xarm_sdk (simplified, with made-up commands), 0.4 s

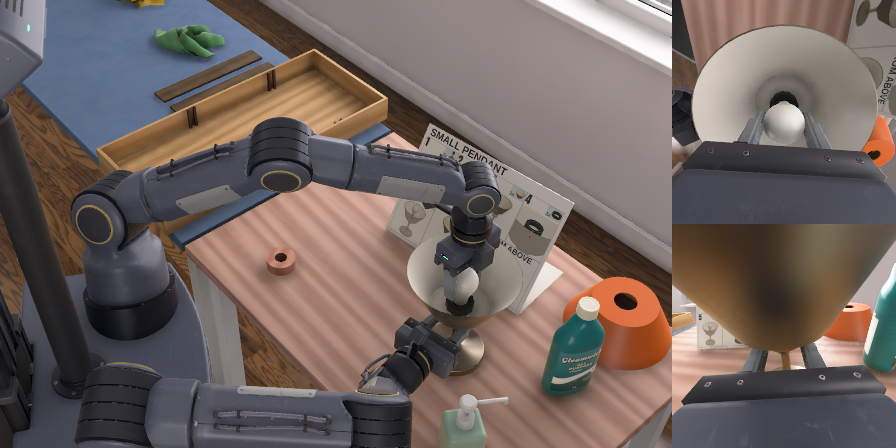R 632 43 103, 79 62 -3, 62 -79 -1, 44. L 632 43 192, 0 0 -100, 88 47 0, 53. Base. Camera 210 -896 1323, 15 70 -70, 98 -21 0
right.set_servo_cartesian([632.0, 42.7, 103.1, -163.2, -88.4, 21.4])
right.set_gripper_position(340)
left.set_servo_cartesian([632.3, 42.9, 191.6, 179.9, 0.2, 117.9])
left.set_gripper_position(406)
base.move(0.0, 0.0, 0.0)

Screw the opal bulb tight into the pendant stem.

right.set_servo_cartesian([632.4, 42.8, 103.3, -176.1, -88.3, 34.3])
right.set_gripper_position(265)
left.set_servo_cartesian([631.6, 42.8, 189.8, 179.9, 0.2, 62.6])
left.set_gripper_position(396)
base.move(-0.1, 0.0, 0.0)
